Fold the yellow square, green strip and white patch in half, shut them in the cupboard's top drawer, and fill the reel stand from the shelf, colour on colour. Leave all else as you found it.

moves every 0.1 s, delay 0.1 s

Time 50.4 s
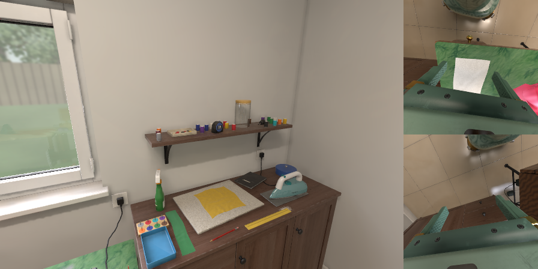C515 R535676330500600501406501466110e543628257 L452673304501600500404501472105e444625233 E480515

L497499505500513500495
L498499505500514500500
L498500505500514500495
L497500505500514500500
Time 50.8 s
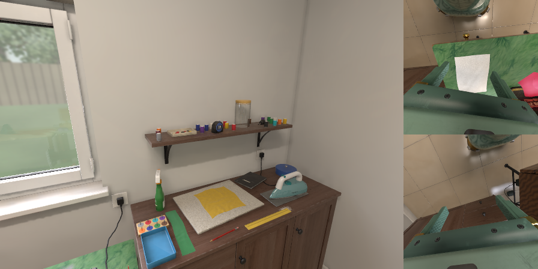C515 R535676330500600501406501466110e543628257 L451673306501600500400501491096e440624235 E480515

L497500505500514500496
L498500505500514500500
L497500505500514500495
L497500504500514500500
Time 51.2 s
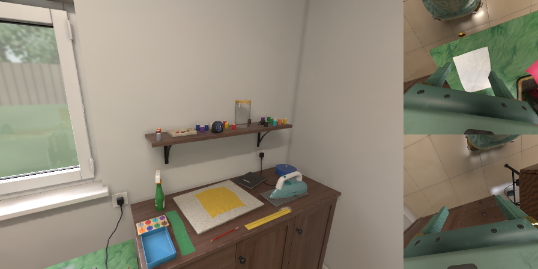C515 R535676330500600501406501466110e543628257 L450673309500600500401500513087e437623238 E480515

L497499505500514500495
L498500505500514500500
L498500504500514500496
L497499505500514500500
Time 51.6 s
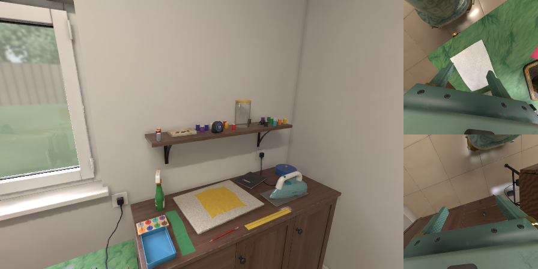C515 R535676330500600501406501466110e543628257 L449673311500600499406501534077e434621240 E480515

L497500505500514500495
L497500505500514500500
L498500504500514500495
L498500505501514500500
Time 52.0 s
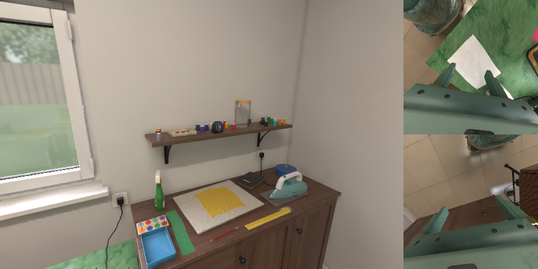C515 R535676330500600501406501466110e543628257 L447673313500600499415500553068e431619243 E480515

L497499505501514500496
L497500505500514500500
L498500505500514500495
L498499505500514500500
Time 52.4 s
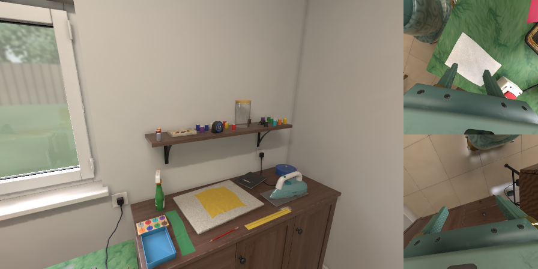C515 R535676330500600501406501466110e543628257 L446673315500600500429500570059e429618245 E480515

L497500505500514500495
L497500505500514500500
L497500504500514500497
L498499504500512500500
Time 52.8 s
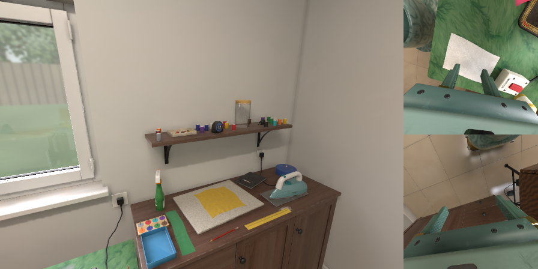C515 R535676330500600501406501466110e543628257 L445674318500600500446500584049e427616248 E480515

L498499504500510500500
L499500502500508500500
L499500501500505500500
hold
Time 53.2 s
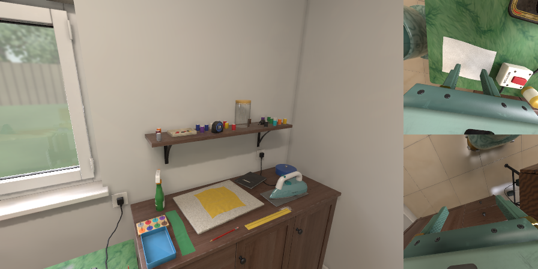C515 R535676330500600501406501466110e543628257 L444674319500600500460500592046e426614249 E480515

hold
hold
E504509
E515532
E530565
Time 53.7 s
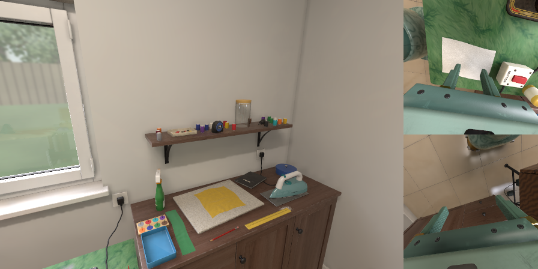C515 R536676329500600501406501466110e543628257 L445673320500600500462500592046e426614250 E480515

E545597
E554617
E556619
E549604
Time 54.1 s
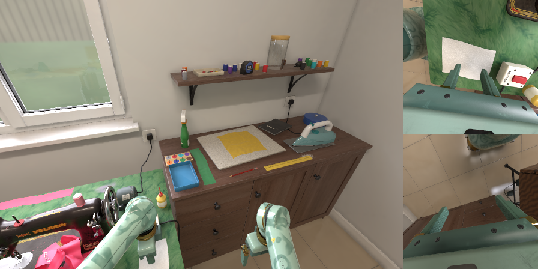C536 R552668324500600501402501482110e548619251 L461665328500600500477500597046e431605263 E489535

E535574
hold
hold
hold
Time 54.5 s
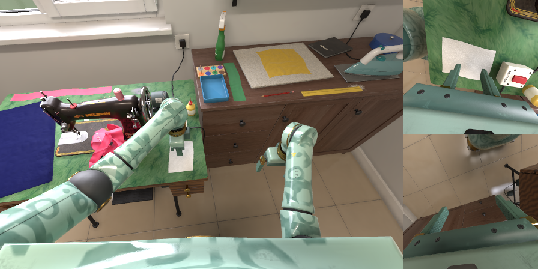C557 R568659318501600501400501499110e551611247 L479657338500600500494500600046e438597279 E500557

hold
hold
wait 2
L500500500500500500497
L500501499500500500497
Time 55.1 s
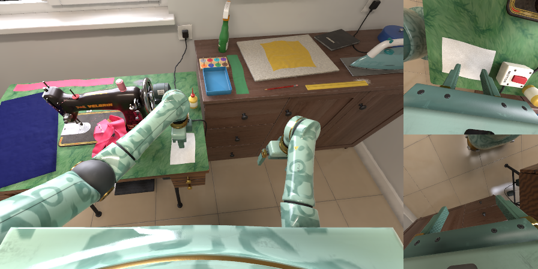C558 R569659317501600501400501500110e551611247 L480656339500600500495500600046e439596279 E500558

L500502498
L500504497
L500504497500500500497
L500504497
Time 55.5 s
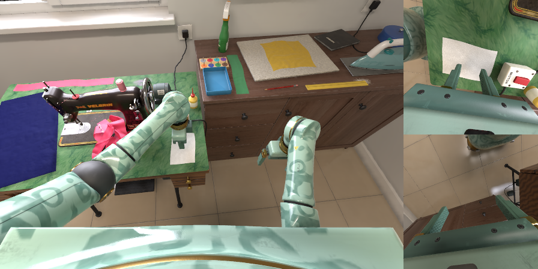C558 R569659317501600501400501500110e551611247 L480658338500600500495500600040e439597279 E500558

L500505497500500500497
L500505497
L501505497
L501505497
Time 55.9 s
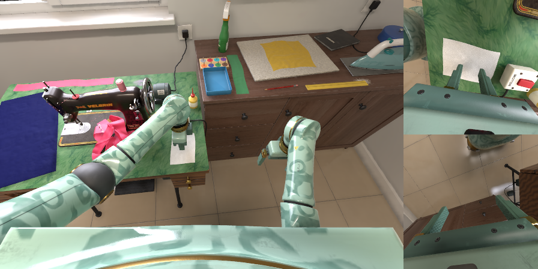C558 R569659317501600501400501500110e551611247 L480660337500600500495500600037e438597278 E500558

L500505497
L500505498
L500505499
L500505500
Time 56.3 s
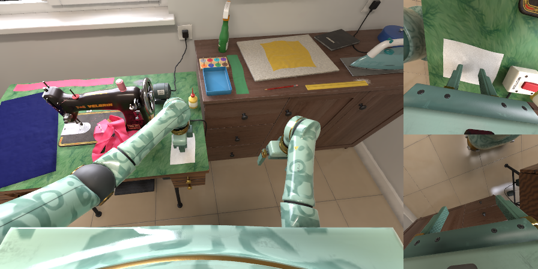C558 R569659317501600501400501500110e551611247 L480662336500600500495500600037e439598278 E500558

L500505500
L500505500
L500505500
L500505500
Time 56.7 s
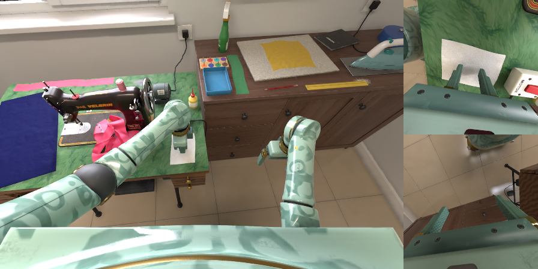C558 R569659317501600501400501500110e551611247 L480665336500600500495500600037e439598278 E500558

L499504500
L500503500
hold
hold
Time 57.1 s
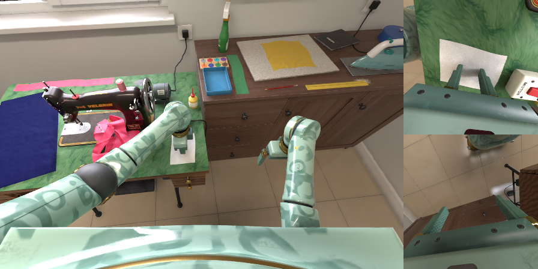C558 R569659317501600501400501500110e551611247 L480666336500600500495500600037e440598278 E500558

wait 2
L500502499
L500503499
L500503500500500500495
hold
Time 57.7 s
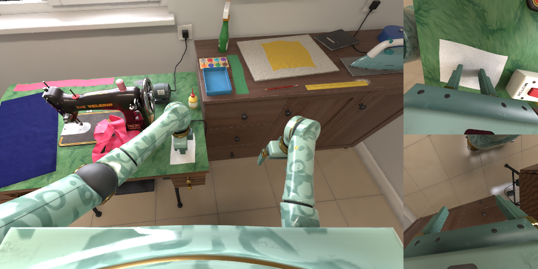C558 R569659318501600501400501500110e551611247 L480667336500600500495500600037e440598278 E500558

hold
hold
L500502499501500500496
hold
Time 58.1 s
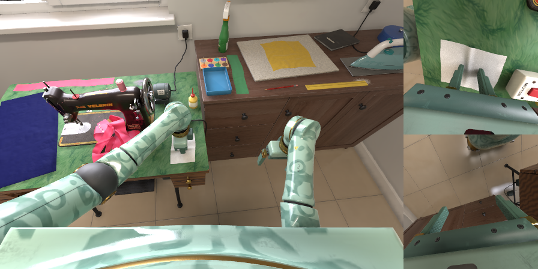C558 R569659318501600501400501500110e551611247 L480667336500600500495500600029e440597278 E500558

L499502499500500500496
hold
L499502500500500500497
hold
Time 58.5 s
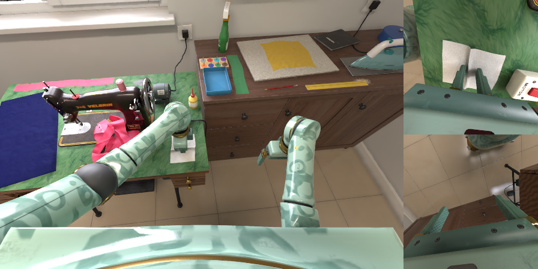C558 R569659318501600501400501500110e551611247 L480667336500600500495500600022e440598278 E500558

L499503500500500500496
hold
L500502500500500500496
hold
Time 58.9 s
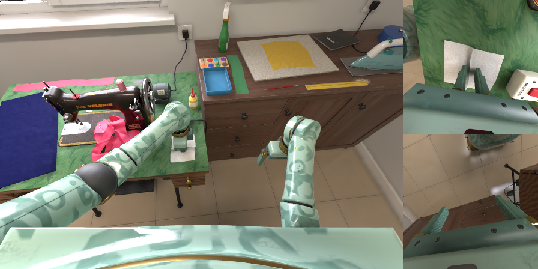C558 R569659318501600501400501500110e551611247 L480667336501600500495500600015e440598278 E500558

L499502499501500500496
hold
L499502499500500501497
hold
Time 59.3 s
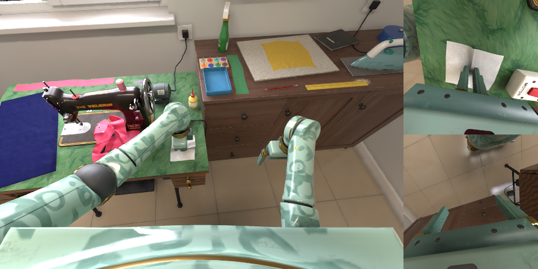C558 R569659318501600501400501500110e551611247 L480667336501600500495500600007e439598278 E500558

L500503500500500500497
hold
L499502500
hold
hold
